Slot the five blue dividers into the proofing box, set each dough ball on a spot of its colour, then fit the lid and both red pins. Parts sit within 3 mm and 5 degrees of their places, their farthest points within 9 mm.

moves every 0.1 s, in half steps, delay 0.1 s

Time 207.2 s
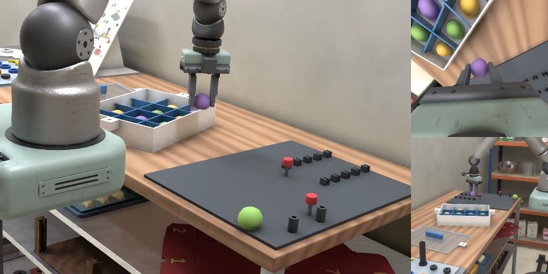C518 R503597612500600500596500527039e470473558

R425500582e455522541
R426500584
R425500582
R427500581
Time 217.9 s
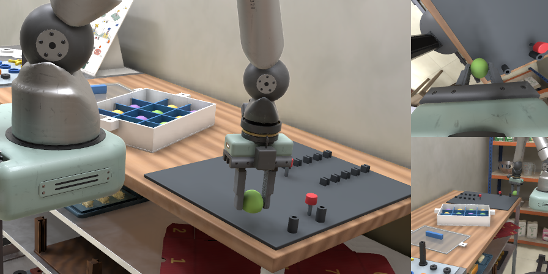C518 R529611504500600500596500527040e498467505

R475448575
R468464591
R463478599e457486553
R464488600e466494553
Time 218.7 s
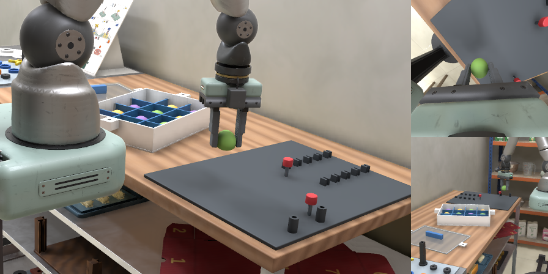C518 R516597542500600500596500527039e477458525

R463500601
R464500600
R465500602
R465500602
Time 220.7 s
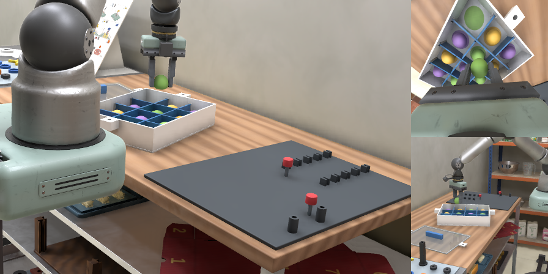C518 R476597654500600500596500527039e456492580

R470520590
R475526575
R486528546
R495528519
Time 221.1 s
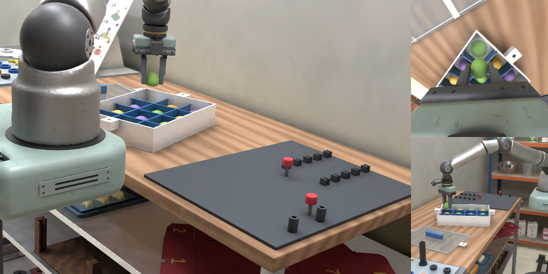C518 R470601673500600499596500527039e454512590

R499522505
R501516502
R500508500
R500502500
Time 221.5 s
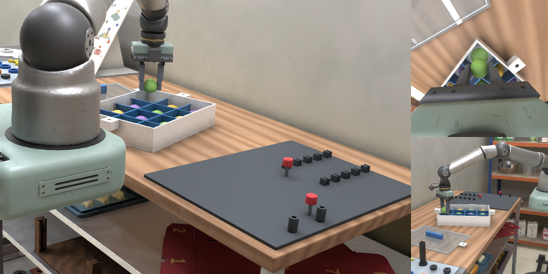C518 R469607676500600500596500527039e454518592

R500500500
hold
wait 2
R500510500
R500522500
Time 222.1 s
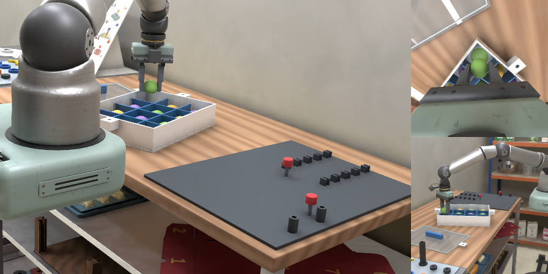C518 R469607676500600500596500527039e454518592

R500540500
R500552500
R500550500
R500540500
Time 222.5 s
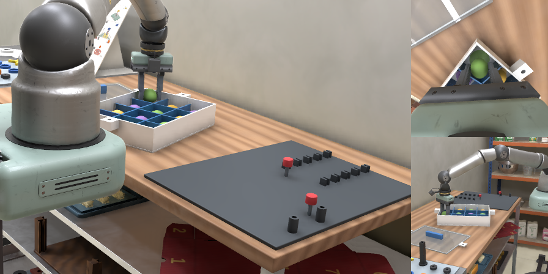C518 R469615676500600500596500527039e454523593

R500526500
R500518500500500500510
R500506500500500500509
hold
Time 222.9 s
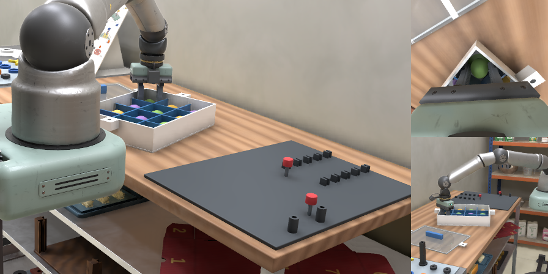C518 R469622676500600500596500527039e454527594

R500500500
hold
hold
hold
R500490500
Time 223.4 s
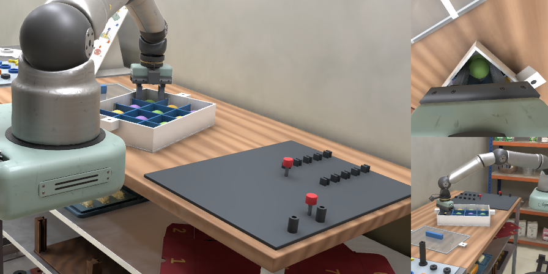C518 R469622676500600500596500527048e455528594

R500476500e492484498
R500454500
R500438500
R500430500
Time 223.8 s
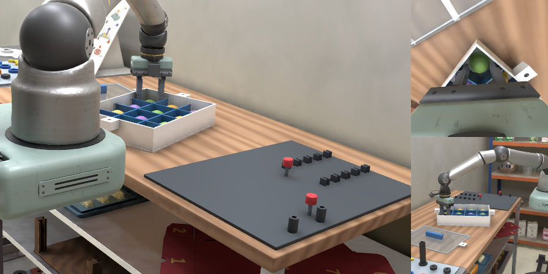C518 R469615676500600500596500527048e453524593

R500432500
R500448500
R500468500
R500488500
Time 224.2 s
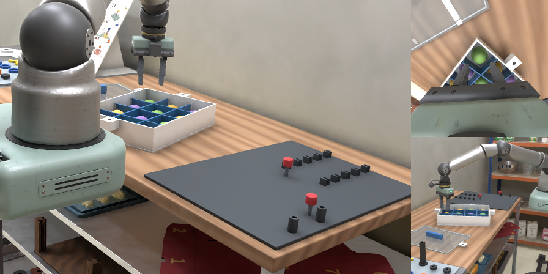C518 R469602676500600500596500527048e453516591

R500496500
hold
hold
B500504500
B500514500
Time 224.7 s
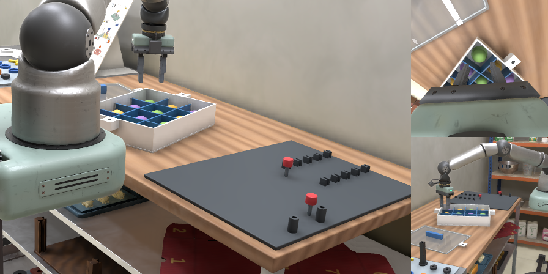C518 R469601676500600500596500527048e453515591

B500528500
B500542500
B500552500
B500557500
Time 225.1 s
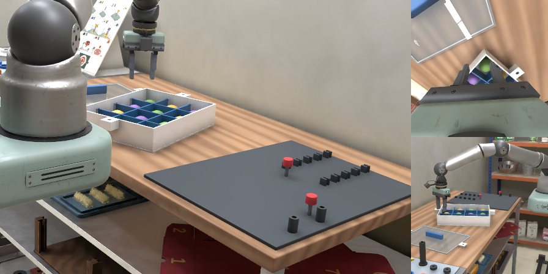C518 R460601686500600500596500527048e446515599

B500558500
B500556500
B500550500
B500539501
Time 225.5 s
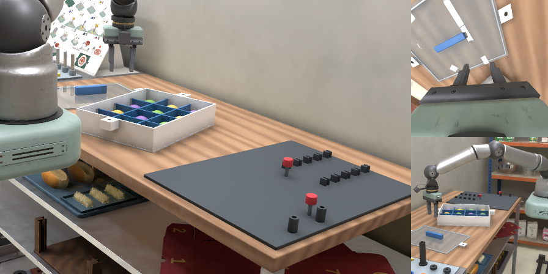C518 R443601705500600500596500527048e429515618

B500526501
B500512500
hold
hold
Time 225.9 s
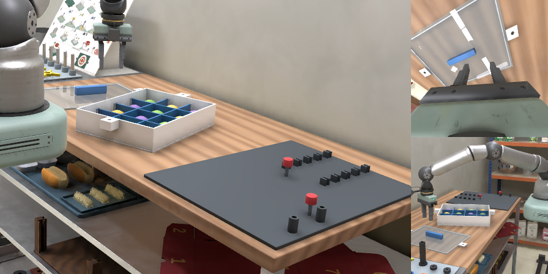C518 R436601713500600500596500527048e420515627

hold
hold
hold
R497500499500508500490
R492498498500518500500
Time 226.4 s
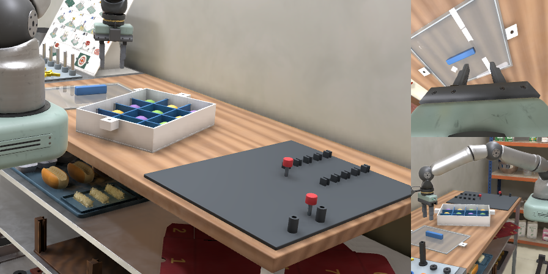C518 R436601712500600500596500527048e421515627

R487498498500528500500
R485496498500534500500
R485498498500538500500
R485498498500538500500
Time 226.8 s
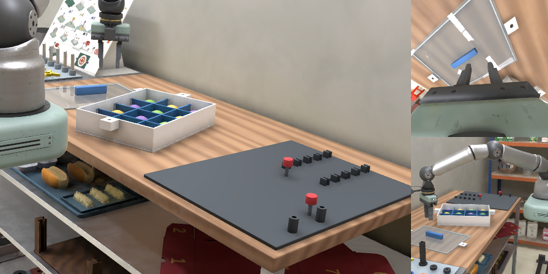C518 R434600712500600500600500508038e418514627

R485498498500536500500
R485496498500536500500
R485496498500538500500
R485498498500538500500
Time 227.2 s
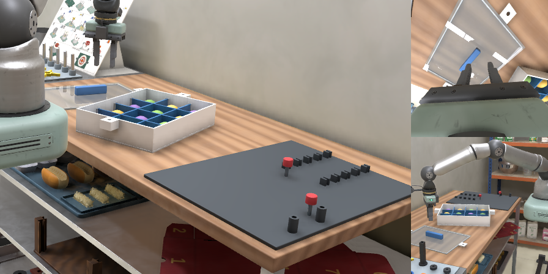C518 R430600711500600500598500480038e415512627

R485498498500536500500
R486498497500536500500
R485498498500536500500
R483500499500538500500
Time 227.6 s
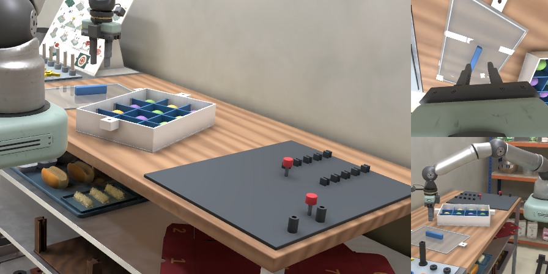C518 R427599711500600500588500453038e412511626

R485504498500538500500
R485506495500536500500
R484510496500536500500
R486516497500534500500
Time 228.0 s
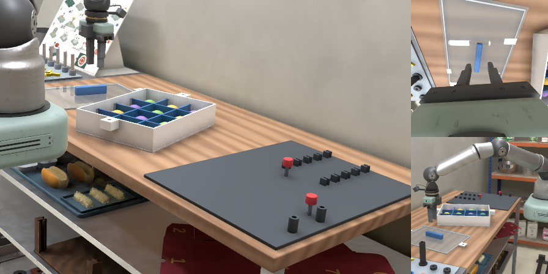C518 R424600710500600500571500430038e408510626

R490526499498524501500
R496528500500512500500
R500522500
R499516498
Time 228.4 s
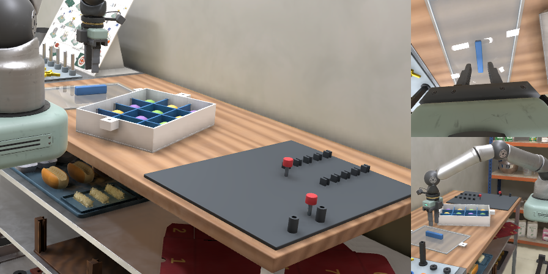C518 R422605710500600500557500418038e406513627

R500510500
R500506500
hold
R500500500
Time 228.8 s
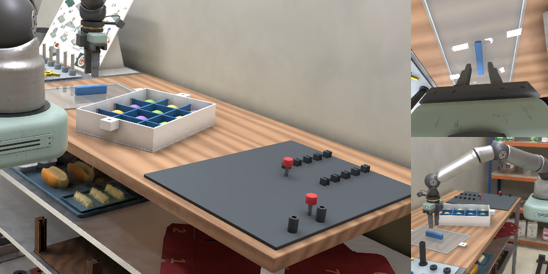C518 R421607710500600500557500418038e406514627

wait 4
R502500499
hold
R502500499
hold
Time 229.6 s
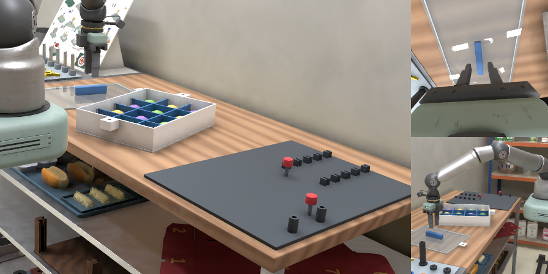C518 R422607709500600500557500418038e406514627

hold
R500508500
R500518500
R500532500
R500542500
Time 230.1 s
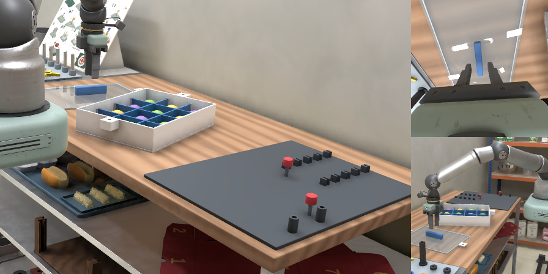C518 R422609709500600500557500418038e406515627

R500544500
R498538501
R498524501
R500514500
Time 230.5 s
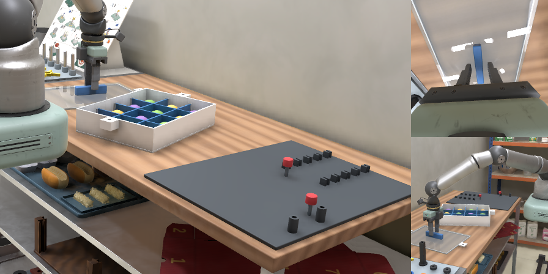C518 R422618709500600500557500418038e407520629

R500506500501500502500
hold
hold
R500500500500500500462
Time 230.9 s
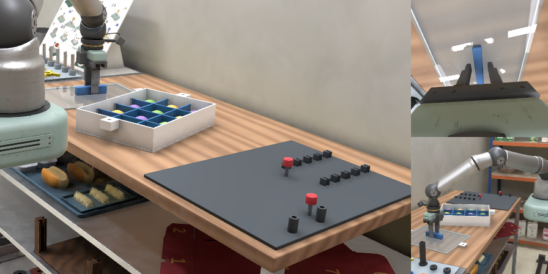C518 R422620709500600500557500418038e407521629

R500500500
hold
hold
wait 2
R500488500
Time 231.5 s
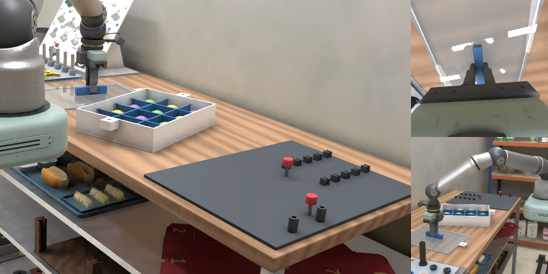C518 R422620709500600500557500418018e407521629

R500470500
R500442500
R500422500
R504418495e492452484
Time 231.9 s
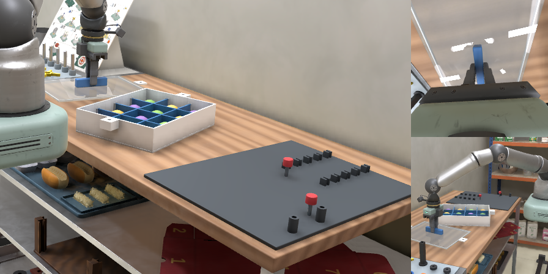C518 R422611709500600500557500418018e407517628

R511426487500498500500
R527442463499494498500
R546456437497488499500
R560468420498484501500
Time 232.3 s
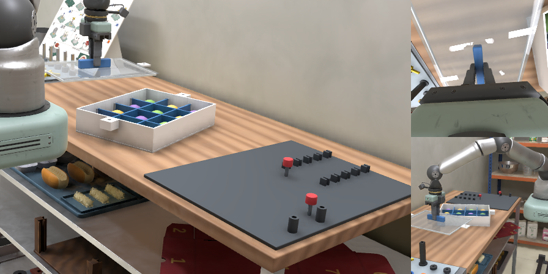C518 R426597704500600500560500420018e406505624

R564480413498484501500
R565490410497484499500
R567494409497482499500
R568496411497482499500
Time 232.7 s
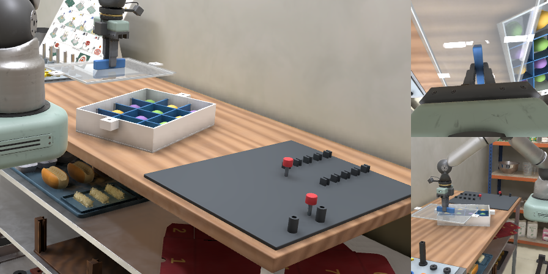C518 R440594685500600499570499429018e412488614

R566496412497484499500
R565498410497484499500
R567500409499484498500e529466462
R568502411499484498500e530470464
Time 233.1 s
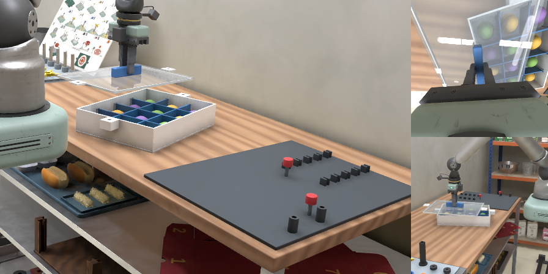C518 R455593665501600498579498439018e420478605

R564504413497484499500e535474465
R560508420497484499500e534480471
R551512433499488498500
R532516455499492498500
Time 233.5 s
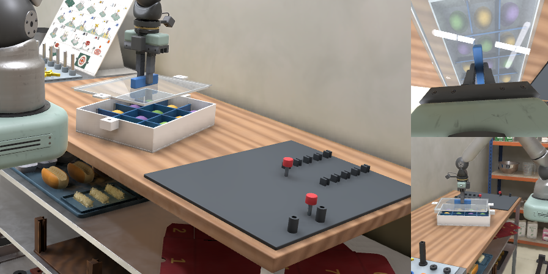C518 R468595647502600497586497449018e428473598

R516518476
R505518492
R502514499
R501508502
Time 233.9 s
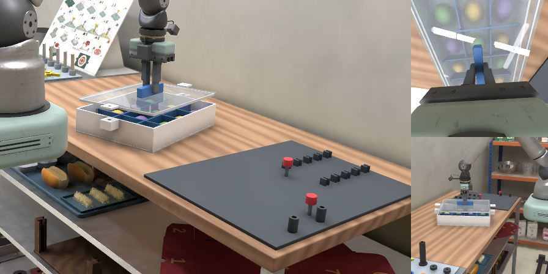C518 R472599642503600497587496451018e431473597

hold
R498500501
hold
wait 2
R499506498
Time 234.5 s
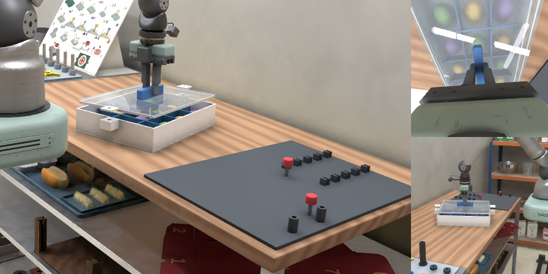C518 R472600642503600497587496451018e431474598

R499512498500498500500
R500514500
R500510500
R501508502
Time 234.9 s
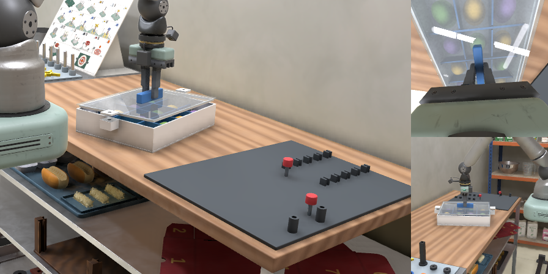C518 R472603642503600497587496452018e432475599

R502506503
R501504502503500501500
R498504501504500500500
R497504499504500502500
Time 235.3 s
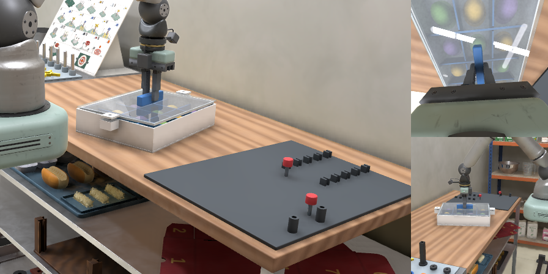C518 R472604642502600498587497452018e433476599

R498504501502500503500
R502504499
R502502499501500502500
R501502497
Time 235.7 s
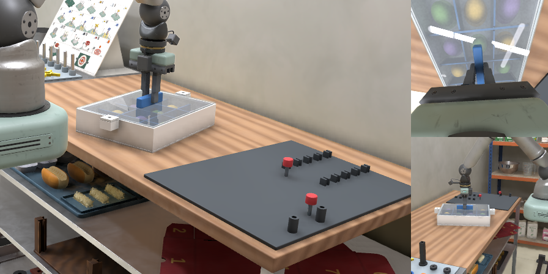C518 R472606642500600500588500452018e435476599

R499502498
R500502500
R500502500
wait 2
R500504500500500500516
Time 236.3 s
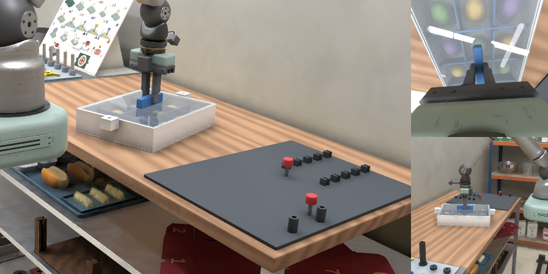C518 R472606642500600500588500452018e436476599

hold
hold
hold
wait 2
R500488500
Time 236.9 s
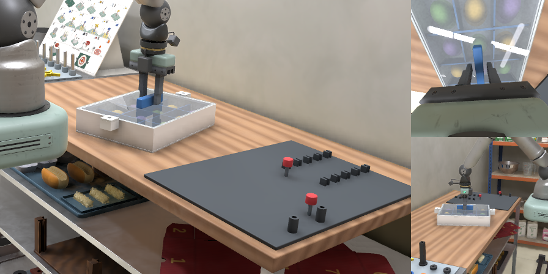C518 R472606642500600500588500452034e436476599

R500476500
R502466496
R509460492
R528464476
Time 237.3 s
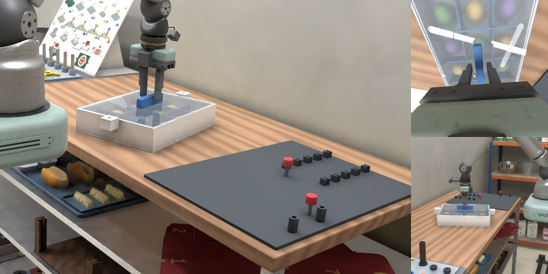C518 R472602642500600500588500452034e435474597

R549472457
R566482442
R575488434500500500504
R580494431
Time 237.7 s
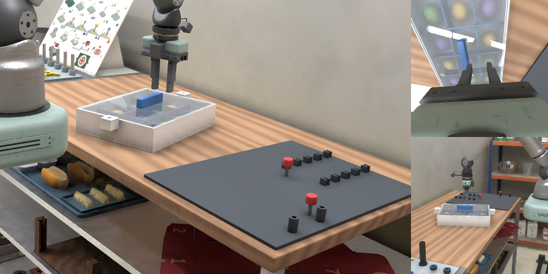C518 R481595633500600500587500452034e438470590

R580496431
R580498431
R579500430e541506478
R581500428
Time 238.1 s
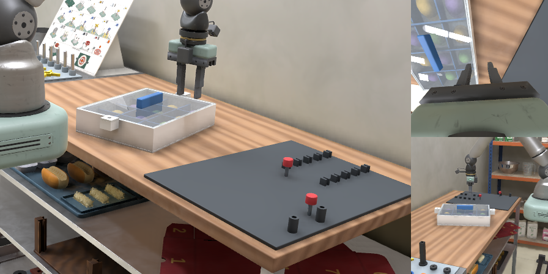C518 R499594618500600500588500452038e448470583

R579500430
R580500431
R580500431
R579500430
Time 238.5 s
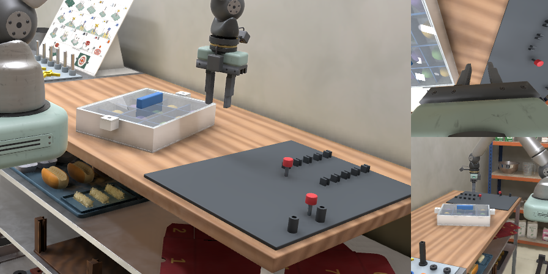C518 R517594603500600500588500452038e458472578

R579500430
R580504431
R580506431
R579510430
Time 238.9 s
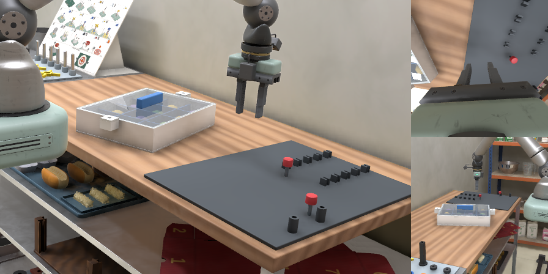C518 R534594588500600500588500452038e468476571

R577514433
R567524444e545542482
R552532455
R529532474
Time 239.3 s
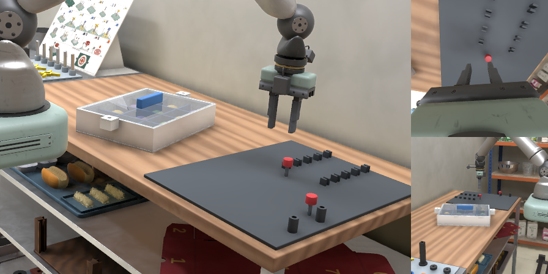C518 R551598573500600500587500452038e479484565

R512528488
R502520499
R501514502
R500510500
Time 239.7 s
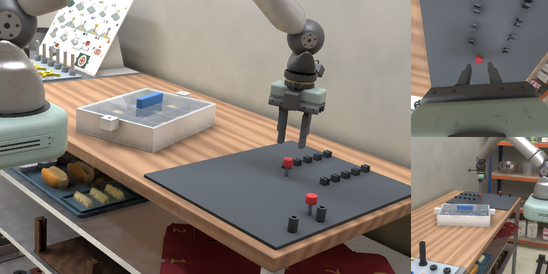C518 R555604569500600500588500452038e484489564

hold
hold
R498500501
hold
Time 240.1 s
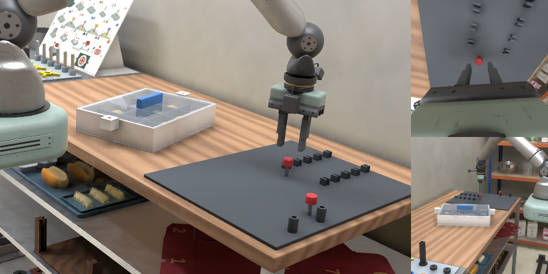C518 R555605569500600500587500452038e484490564

hold
R500510500
R498524501
R498536501
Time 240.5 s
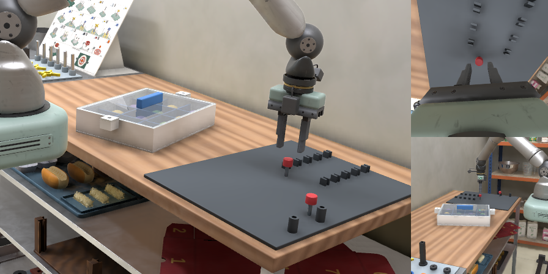C518 R555607570500600500588500452038e484490564

R498542501
R500534500
R500520500
hold
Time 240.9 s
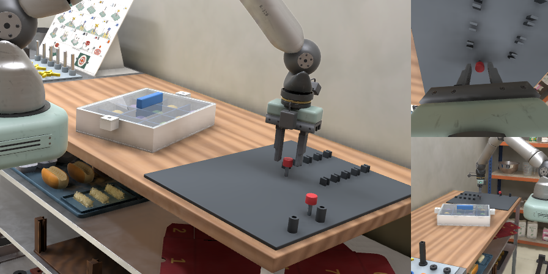C518 R554614570500600500587500452038e487495565

R500502500
R500500500500500500462
hold
hold
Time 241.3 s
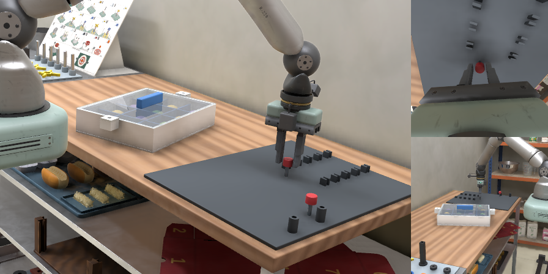C518 R554615570500600500587500452021e488495565

hold
hold
hold
R500488500
R500472500
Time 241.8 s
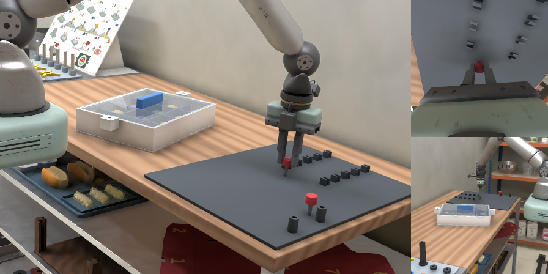C518 R554615570500600500587500452021e488495565

R500446500
R498426504
R488416523
R474422546
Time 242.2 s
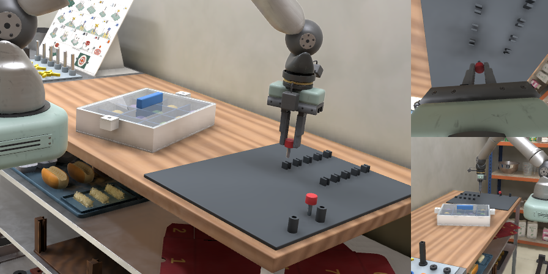C518 R554602571500600500587500451021e483489564

R462438569
R452458584
R449476594
R446486597
